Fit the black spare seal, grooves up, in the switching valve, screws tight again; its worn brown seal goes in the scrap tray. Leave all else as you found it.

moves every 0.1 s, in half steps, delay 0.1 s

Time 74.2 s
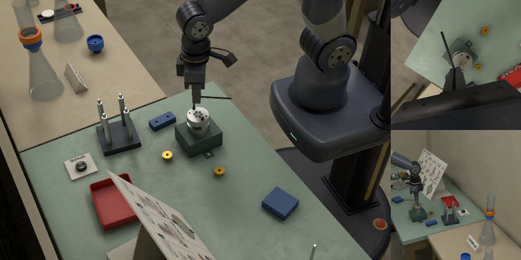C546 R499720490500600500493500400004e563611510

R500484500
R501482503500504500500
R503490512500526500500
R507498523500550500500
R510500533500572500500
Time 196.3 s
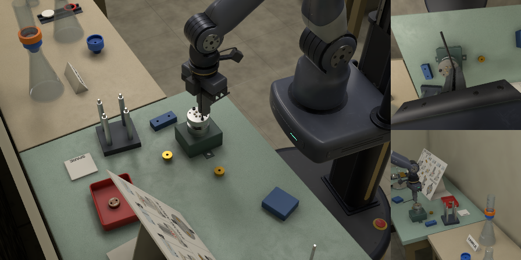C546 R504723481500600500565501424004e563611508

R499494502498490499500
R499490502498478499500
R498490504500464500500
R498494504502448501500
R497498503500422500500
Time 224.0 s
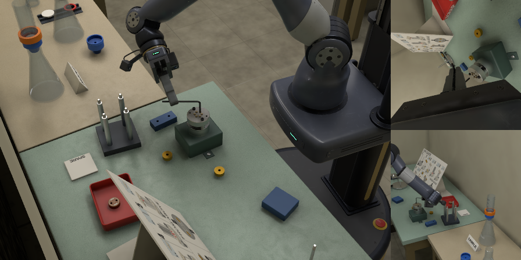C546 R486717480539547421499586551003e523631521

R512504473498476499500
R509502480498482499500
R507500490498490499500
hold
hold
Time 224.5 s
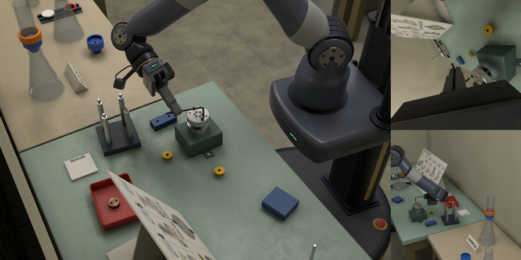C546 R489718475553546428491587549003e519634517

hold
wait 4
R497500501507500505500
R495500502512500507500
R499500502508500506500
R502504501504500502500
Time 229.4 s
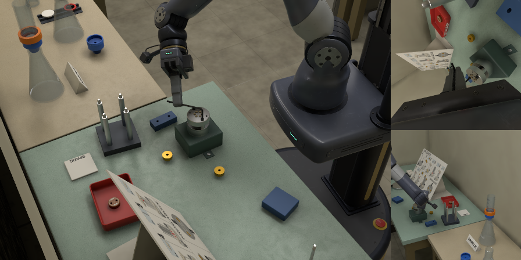C546 R488719483507553416518583554004e536622524

R507464488508502491500
R524484465523506477500
R545508443538508464500
R566526428547508457500
R561528431550510461500
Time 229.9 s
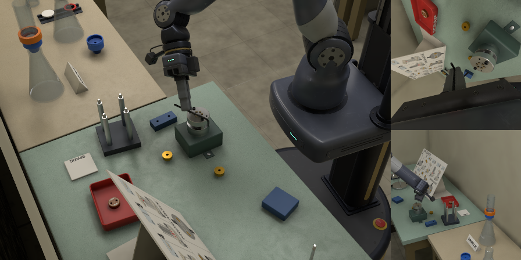C546 R497718472518572433536559573003e545616515

R560528432554510462500
R559526434553510464500
R557524433553512469500
R558524436555512469500
R560524437557512470500
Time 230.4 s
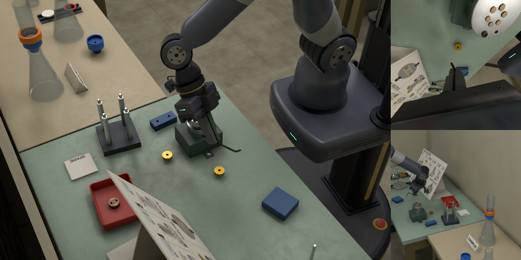C546 R513726454539588472554502584003e546618498

R558522436558512473500
R558520436558512477500
R557520440557512479500
R544530454544510484500
R528540471531506489500
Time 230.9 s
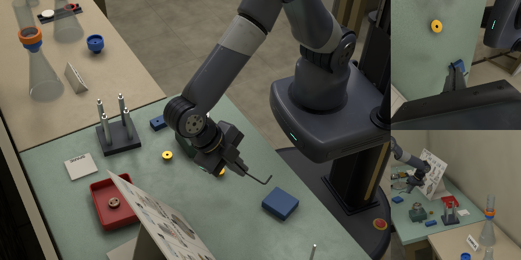C546 R526731438555583510557453567003e541628479

R515536485516504494500
R505526498
R501514503
R499504502
R499500502
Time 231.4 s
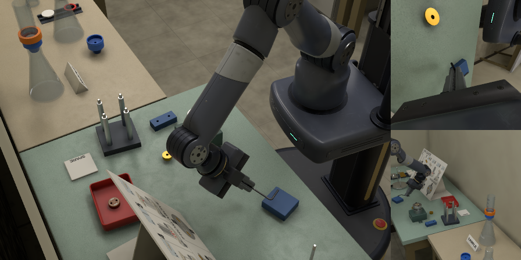C546 R529739435559579517557444561003e537636470

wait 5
R500498504
hold
hold
hold
R509506504493504497500
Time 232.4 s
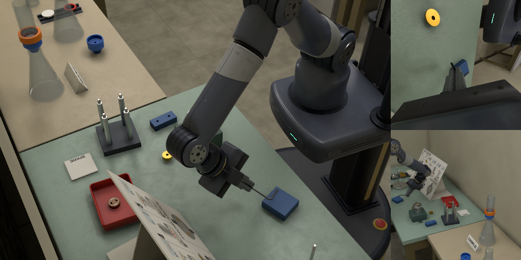C546 R529739436559579517557445561003e537636470

R517514505484510491500
R525520509478514486500
R529524508474516484500
R524524506480514487500
R514520504488508493500
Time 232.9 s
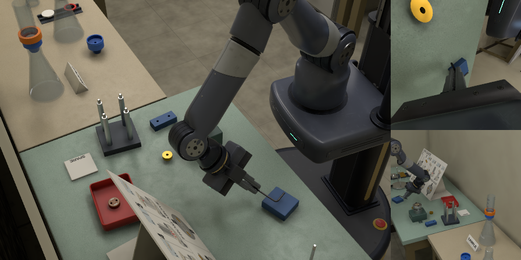C546 R534744437567575499558449563003e535635473

R505516502
R502510501
R502504501
hold
R501500503
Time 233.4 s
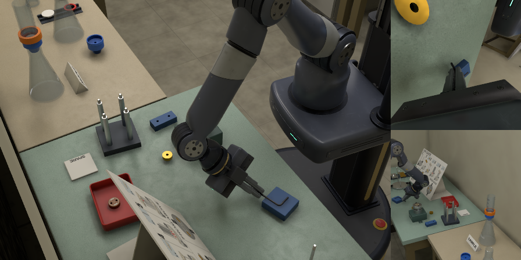C546 R536747437569572493558450564003e532637473

hold
hold
hold
hold
R501500503500500500515
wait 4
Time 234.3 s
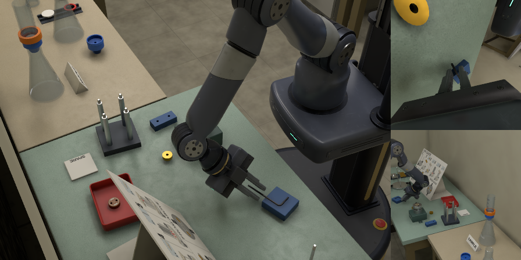C546 R536748437569572493558450564018e532637473

hold
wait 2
R495492502
R483480504
R473468506
R466456507
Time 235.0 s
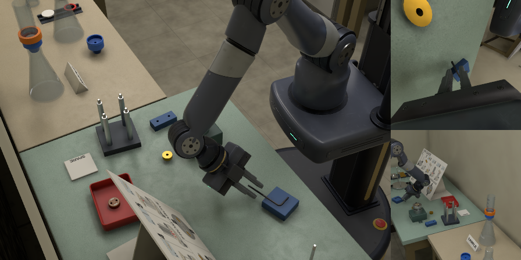C546 R533745437569572493558450564018e532637474

R472440514503496503500
R491426526508494508500
R506418535509492510500
R517412540510492511500
R519422537509492510500
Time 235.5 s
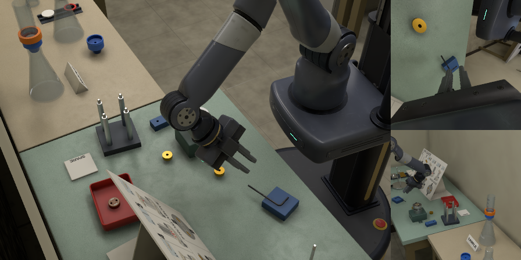C546 R530724444564577501559450564018e542625484

R513438530508492508500
R509464519
R505482509502498501500
hold
R501498503
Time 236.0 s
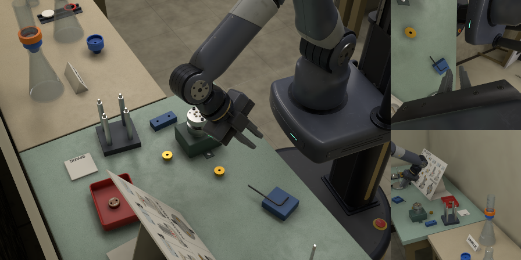C546 R532715449561579506558450564018e549619489

hold
hold
hold
hold
hold
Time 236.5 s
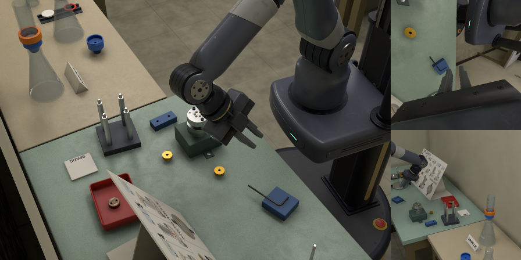C546 R532715449561579506558450564018e549619489

hold
hold
hold
hold
hold
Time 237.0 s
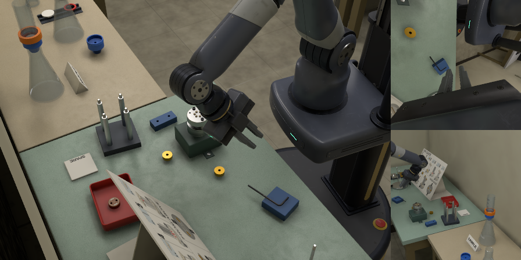C546 R532715449561579506558450564018e549619489

done
